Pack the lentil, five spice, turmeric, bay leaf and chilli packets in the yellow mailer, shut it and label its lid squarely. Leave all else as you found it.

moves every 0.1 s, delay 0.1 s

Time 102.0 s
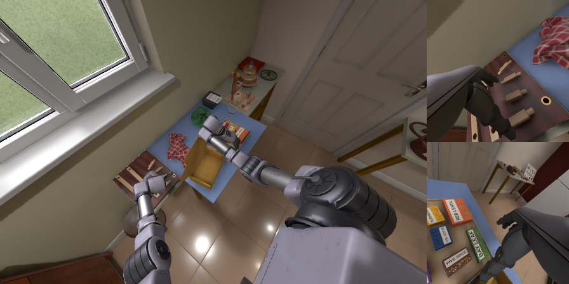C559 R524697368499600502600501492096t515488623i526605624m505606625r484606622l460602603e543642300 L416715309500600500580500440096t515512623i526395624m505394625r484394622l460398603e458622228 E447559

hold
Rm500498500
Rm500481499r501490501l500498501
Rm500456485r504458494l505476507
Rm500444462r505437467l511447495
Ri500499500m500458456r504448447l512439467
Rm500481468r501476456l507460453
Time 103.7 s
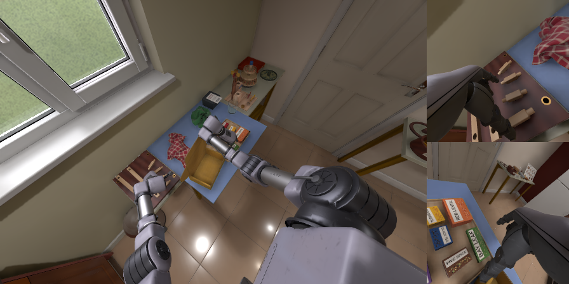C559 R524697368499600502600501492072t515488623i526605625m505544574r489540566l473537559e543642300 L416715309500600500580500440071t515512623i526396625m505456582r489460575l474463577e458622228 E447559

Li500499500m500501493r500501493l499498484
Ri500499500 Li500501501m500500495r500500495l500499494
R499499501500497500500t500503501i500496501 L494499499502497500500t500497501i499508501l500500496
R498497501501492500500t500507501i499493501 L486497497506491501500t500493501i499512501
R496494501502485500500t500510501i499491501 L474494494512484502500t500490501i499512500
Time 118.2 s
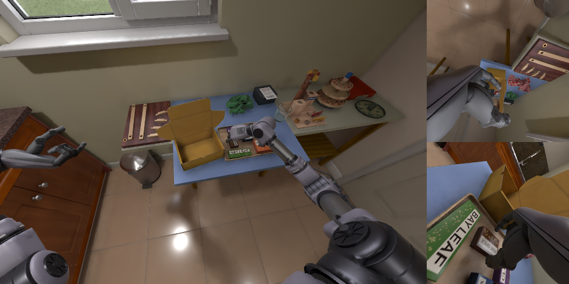C556 R529668366490591539401494487037t515511624i524582625m505543574r489540566l473538560e599633285 L384594316548500588460411522037t515489625i524418626m505456574r489460566l473462560e411595228 E464556

R500509500
R500506500
R500504500
hold
hold
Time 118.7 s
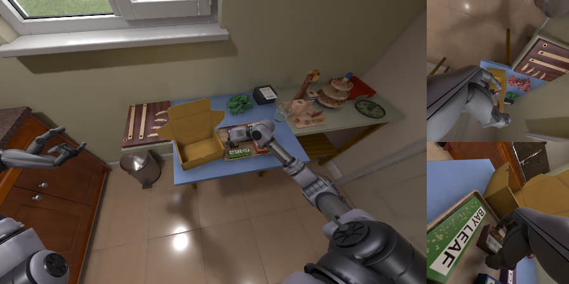C556 R529671366490591539401494487037t515511624i524582625m505543574r489540566l473538560e598635284 L384594316548500588460411522037t515489625i524418626m505456574r489460566l473462560e411595228 E464556

hold
Rt500504500i500496500
Rt500505500i500495500
Rt500505500
Rt500504500i500495500
Rt500503500i500495500
Rt500503500i500499500
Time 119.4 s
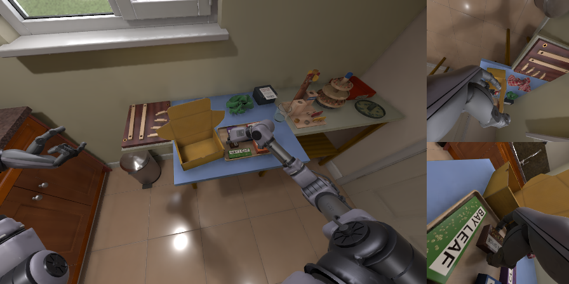C556 R529671366490591539401494487029t515516624i523576626m505543574r489540566l473538560e598635284 L384594316548500588460411522037t515489625i524418626m505456574r489460566l473462560e411595228 E464556

Ri500497500l500500499
Rt501508499i500492499m500500497r500500498l500500498
Rt501512498i499487497r500500497l500500497
Rm500500497
Rt501514498i499487497m500500497r500500497l500500498
Ri499488498m500500497r500500497l500500498
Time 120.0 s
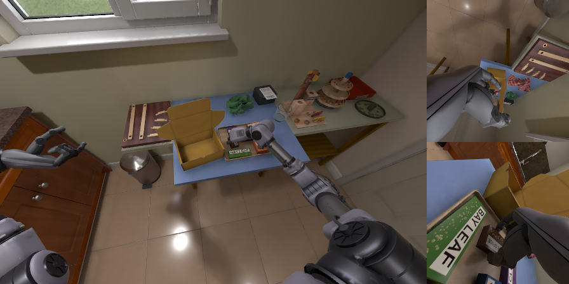C556 R529671366490591539401495487026t514517624i523574625m505544571r489540563l473538557e598635284 L384594316548500588460411522037t515489625i524418626m505456574r489460566l473462560e411595228 E464556

Rm500500497l500500498
Rm500500497r500500497l500500498
R500498500
R500495500t503513498i499487498m500500497r500501497l500501498
R500488500
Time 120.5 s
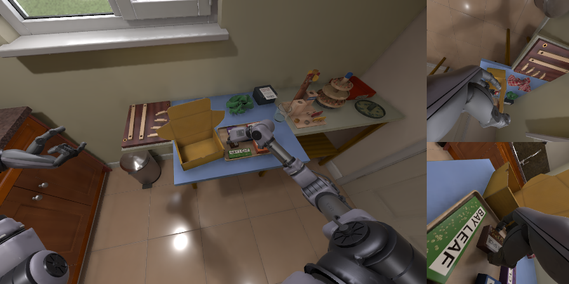C556 R529670366490591539401495487026t514518624i523574626m505544566r489540558l473538554e598634284 L384594316548500588460411522037t515489625i524418626m505456574r489460566l473462560e411595228 E464556

R500478500m500500497r500501498l500501498
R499467500
R498457500500499500500
R491454499500497500500i499487497m500501499r500501499l500501499
R480457497500496500500
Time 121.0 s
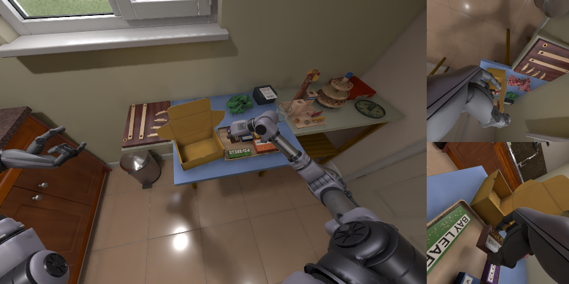C556 R527653366489591539401495485026t515518624i523574626m505544563r488541557l473539552e602628290 L384595316548500587460411522037t515489625i524418626m505456574r489460566l473462560e411595228 E464556

R467467495500495500500
R455480493500495500500
R448491492500496500500
R445498491499496500500
R448505491500496500500
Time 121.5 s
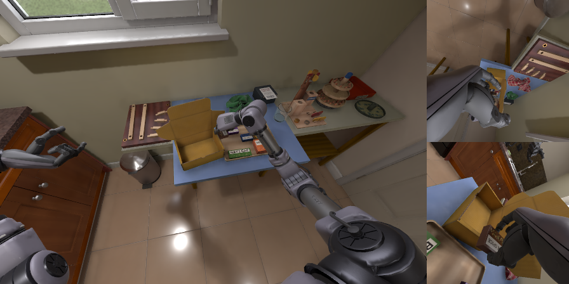C556 R505643363486591538403494478027t515518624i523574626m505545563r488542556l472540551e573637293 L384594316548500588460411522037t515489625i524418626m505456574r489460566l473462560e412595228 E464556

R454514493500497500500
R467526494500498500500
R483536497
R494543499
R499544499
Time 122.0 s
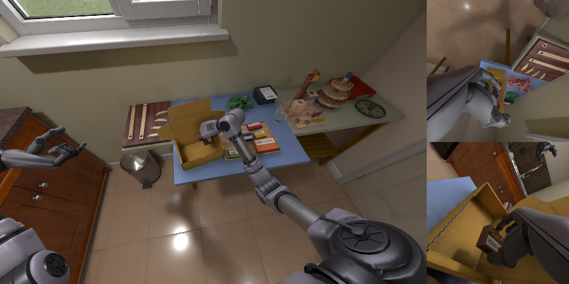C556 R490658360485592537404494474027t515518624i523574626m505545563r488542556l472540551e555642285 L384595316548500588460411522037t515489625i524418626m505456574r489460566l473462560e411595228 E464556

R500539499
R500528500
R500518501
R500511500
R501505500
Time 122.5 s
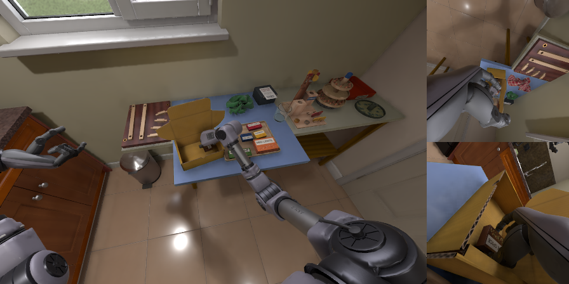C556 R490671360485591538404494474027t515518624i523574626m505545563r488542556l472540551e556644281 L384594316548500588460411522037t515489625i524418626m505456574r489460566l473462560e411595228 E464556

R500502500
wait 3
Rt501507499i499494499
Rt500501500i500499500
Rt500499500i500501500
Rt500499500
Rt500499500i500501500
Rt500499500
Rt500496500i500504500
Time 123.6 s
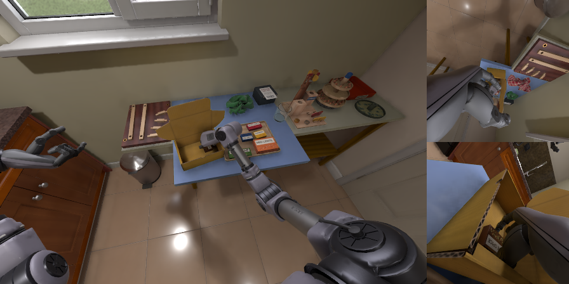C556 R490672360485591538404494474031t514515624i523577626m505545563r488542556l472540551e556645281 L384594316548500588460411522037t515489625i524418626m505456574r489460566l473462560e411595228 E464556

hold
Rt500498500m500499502r500499502l500499502
Rm500499506r500499505l500499504
Rm500499508r500499505l500499505
R500499500m500499507r500499506l500499505
R500497500m500500505r500499505l500499504
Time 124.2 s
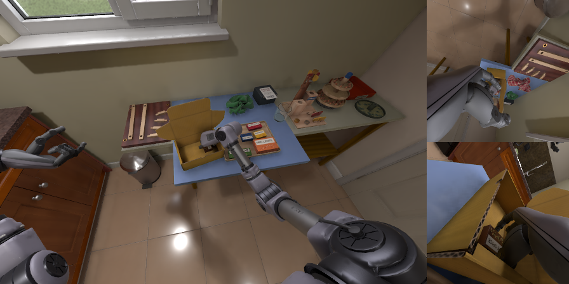C556 R490672360485591538404494474034t514512624i523580626m505543569r489541561l473538556e556645281 L384594316548500588460411522037t515489625i524418626m505456574r489460566l473462560e411595228 E464556

R500494500m500500503
R500485500m500501502r500500502
R501471500r500500501l500500501
R502458500m500500501r500500501
R504450501
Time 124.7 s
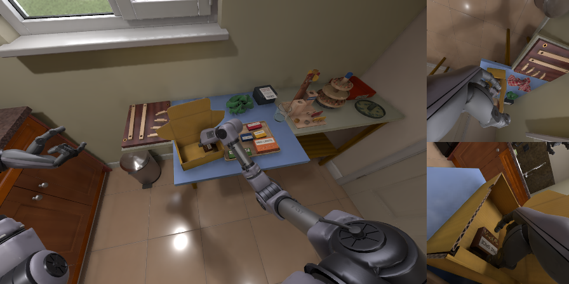C556 R490663360485591538404494474034t514512624i523580626m505544574r489540565l473538559e556643284 L384595316548500587460411522037t515489625i524418626m505456574r489460566l473462560e411595228 E464556

R512453501500505499500
R524466500500513499500
R536482499499521500500
R545494499499526500500
R550502499499528500500
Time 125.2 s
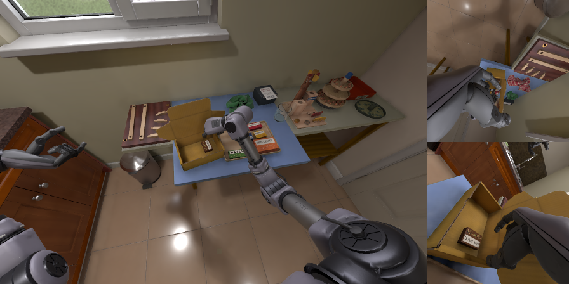C556 R502645360493592540400495496034t514512624i523580626m505543574r489540566l473538560e568642285 L384594316548500587460411522037t515489625i524418626m505456574r489460566l473462560e411595228 E464556

R552504499500529500500
R552504500500529500500
R552504501500529500500
R553504501500529500500
R553505500499530499500
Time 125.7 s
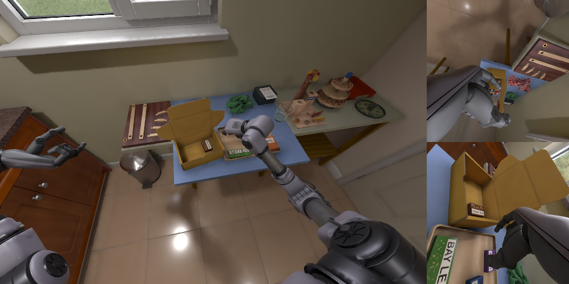C556 R533647360515592537414495550034t514512624i523580626m505543574r489540566l473538560e595640278 L384594316548500587460411522037t515489625i524418626m505456574r489460566l473462560e411595228 E464556

R552504500499529499500
R551504501500529500500
R554504502500530500500
R554505501499529500500
R550509501499529500500
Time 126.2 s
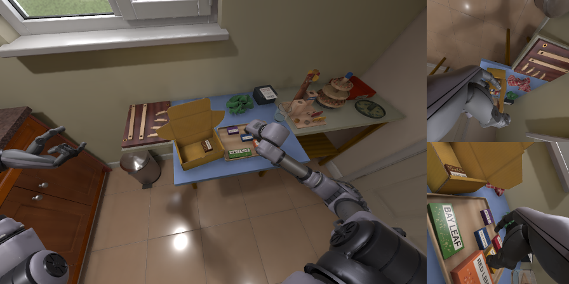C556 R558649360530592525446495584034t514512624i523580626m505543574r489540566l473538560e620622278 L384595316548500587460411522037t515489625i524418626m505456574r489460566l473462560e411595229 E464556

R544514502500529500500
R532518501500526500500
R518518500500520499500
R507514500499513499500
hold
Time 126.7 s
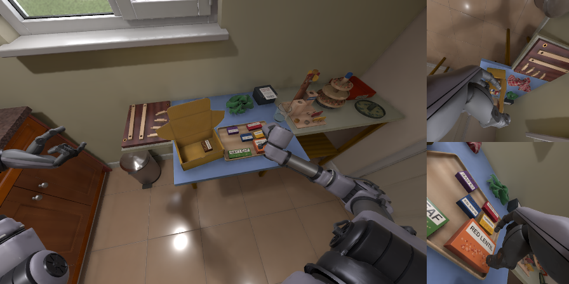C556 R575657360538592508488496599034t514512624i523580626m505543574r489540566l473538560e618626275 L384594316548500588460411522037t515489625i524418626m505456574r489460566l473462560e412595229 E464556

R500501500500502500500 L500500500
hold
hold
R499501500
Rt500497500i500504500
